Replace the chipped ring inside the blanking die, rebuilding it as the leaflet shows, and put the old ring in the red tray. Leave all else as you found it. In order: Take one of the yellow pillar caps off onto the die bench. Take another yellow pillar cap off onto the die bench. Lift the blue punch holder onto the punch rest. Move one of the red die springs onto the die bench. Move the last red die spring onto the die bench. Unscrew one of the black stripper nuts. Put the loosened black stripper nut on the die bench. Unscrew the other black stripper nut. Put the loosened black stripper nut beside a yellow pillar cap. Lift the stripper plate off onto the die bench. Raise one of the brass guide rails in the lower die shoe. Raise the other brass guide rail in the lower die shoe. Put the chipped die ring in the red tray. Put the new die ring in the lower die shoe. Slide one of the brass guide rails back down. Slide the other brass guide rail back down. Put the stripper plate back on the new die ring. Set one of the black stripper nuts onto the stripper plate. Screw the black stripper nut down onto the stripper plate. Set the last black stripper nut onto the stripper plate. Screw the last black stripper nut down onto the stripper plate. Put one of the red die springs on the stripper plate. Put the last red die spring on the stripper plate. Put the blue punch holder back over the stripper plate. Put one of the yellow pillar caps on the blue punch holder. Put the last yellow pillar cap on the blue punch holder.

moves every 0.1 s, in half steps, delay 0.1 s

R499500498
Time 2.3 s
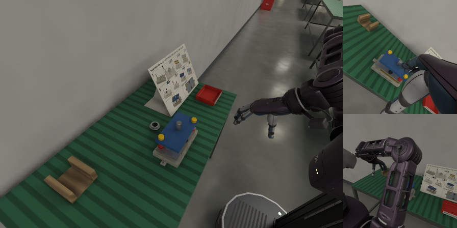C543 R561588334500600500414500551080t513490603i518589604m503590605r489590602l476588586e623538377

R499496498
R502486499e500486500
R502472499e500470500
R502456499e500456500
R499446498e502452499
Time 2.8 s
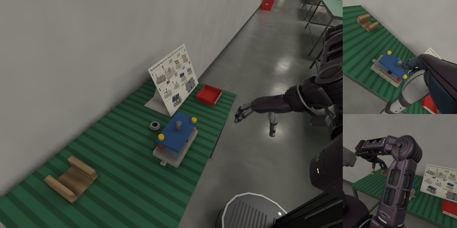C543 R561585334500600500414500551080t513490603i518589604m503590605r489590602l476588586e623535377

R499442498e502452499
R499448498e502454499
R501452497e500456500
R501458497e500456500
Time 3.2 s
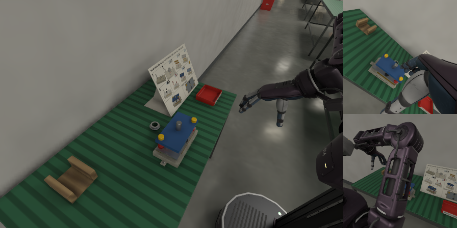C543 R561574334500600500414500551080t513490603i518589604m503590605r489590602l476588586e623526377

R499458498e500456500
R499458498e500456500
R499456498e500456500
R501454497e500456500
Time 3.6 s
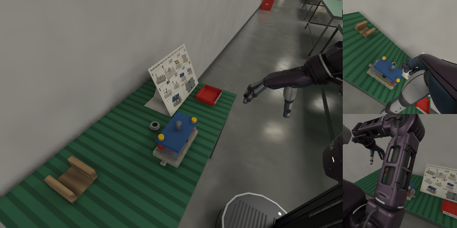C543 R561566334500600500414500551080t513490603i518589604m503590605r489590602l476588586e623517377

R502458499e500456500
R502456499e500456500
R499460498e498456501
R499470498e496460502
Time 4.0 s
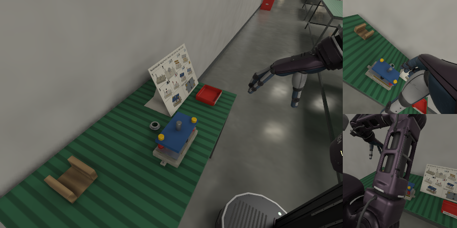C543 R562557334500600500414500551080t513490603i518589604m503590605r489590602l476588586e623509377

hold
hold
hold
hold
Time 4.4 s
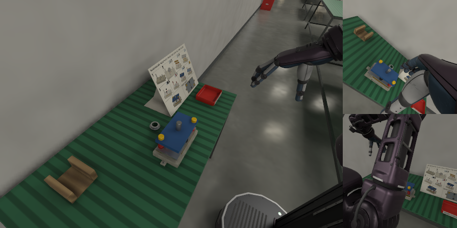C543 R561553334500600500414500551080t513490603i518589604m503590605r489590602l476588586e622503377

hold
hold
B502504501
B506511502
B511519503
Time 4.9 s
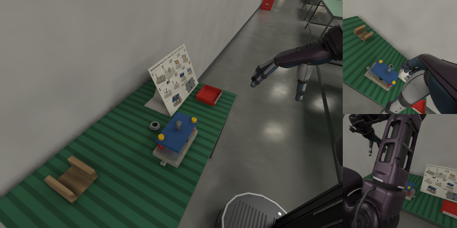C543 R561553334500600500414500551080t513490603i518589604m503590605r489590602l476588586e622504377

B516527504
B520534505
B523541506
B527546507
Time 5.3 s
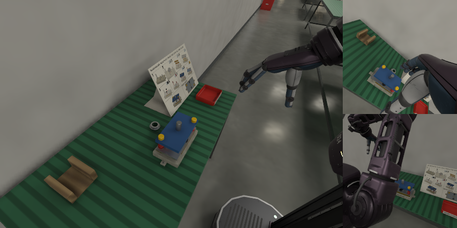C543 R550553327500600500414500550080t513490603i518589604m503590605r489590602l476588586e610504370

B530551508
B532555509
B533559509
B534560509
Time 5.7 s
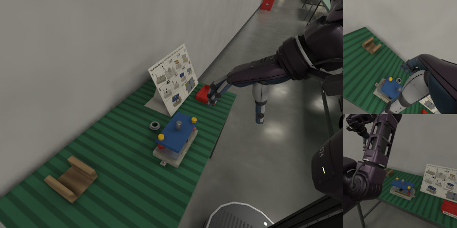C543 R528553312500600500412500548080t513490603i518589604m503590605r489590602l476588586e587504357

B535562509
B535561510
B534560510
B532557509
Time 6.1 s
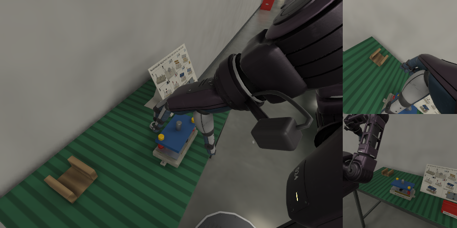C543 R502553293500600500411500546080t513490603i518589604m503590605r489590602l476588586e560504340

B530554508
B528549507
B525544507
B522537506
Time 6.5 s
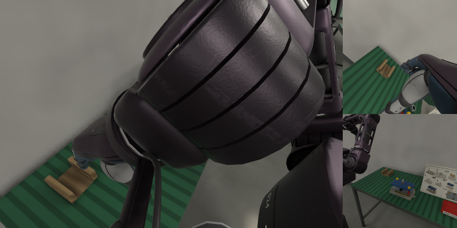C543 R479553276500600500410500544080t513490603i518589604m503590605r489590602l476588586e536504324

B518531505
B514524503
B509516502
hold
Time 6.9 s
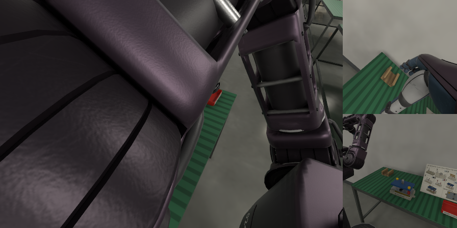C543 R465554265500600500409500542080t513490603i518589604m503590605r489590602l476588586e522504314

hold
hold
hold
hold
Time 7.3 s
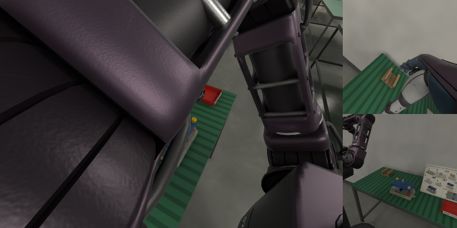C543 R464553265500600500409500542080t513490603i518589604m503590605r489590602l476588586e520504313

hold
hold
hold
hold
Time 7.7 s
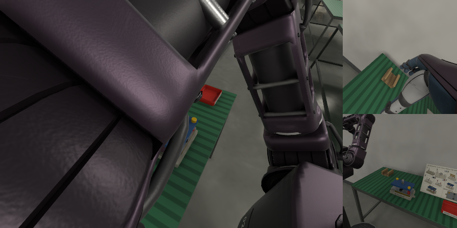C543 R464553264500600500409500542080t513490603i518589604m503590605r489590602l476588586e520504313

E488503
E461510
E429518
E404524
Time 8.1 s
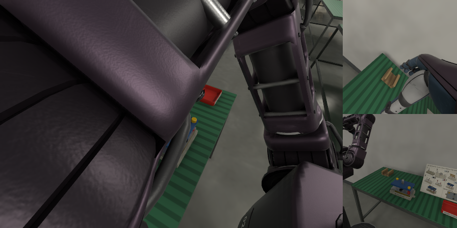C543 R464553264500600500409500542080t513490603i518589604m503590605r489590602l476588586e520504313

E397525
E411522
E442514
hold
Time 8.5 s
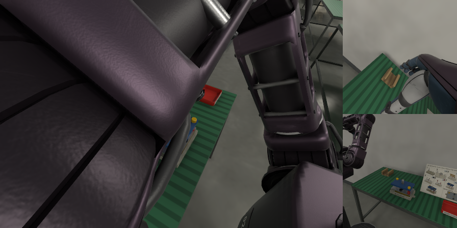C543 R464553264500600500409500542080t513490603i518589604m503590605r489590602l476588586e520504313

hold
hold
hold
hold
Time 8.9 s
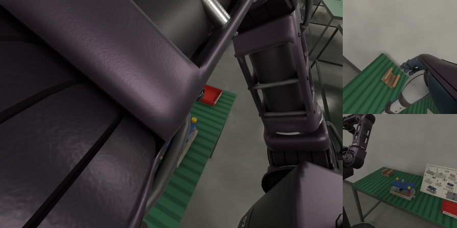C543 R464553264500600500409500542080t513490603i518589604m503590605r489590602l476588586e520504313

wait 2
Rr500499500
Ri501500500m501500500r500483501l501493503
Ri502500500r501456489l503469505
Rm502500500r502448464l506449488
Rr502466456l505455464
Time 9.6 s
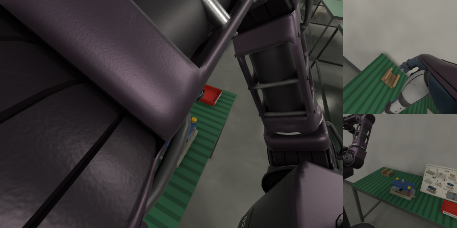C543 R464553264500600500409500542080t513490603i519589604m504590605r490556597l478566591e520504313

Rr501489467l504479461
Rl500498477
Rl500501495
Rr500500498l500500498
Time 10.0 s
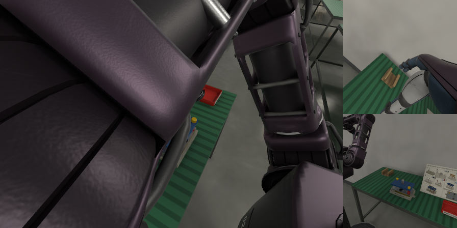C543 R464553264500600500409500542080t513489603i520589604m505590605r491534556l482533552e520504313

R501502496496502499500r500500499
R503506493483504496500
R507512485466508491500e496510527
R510516478446514484500e497516542
R514514470427524479500e497524554
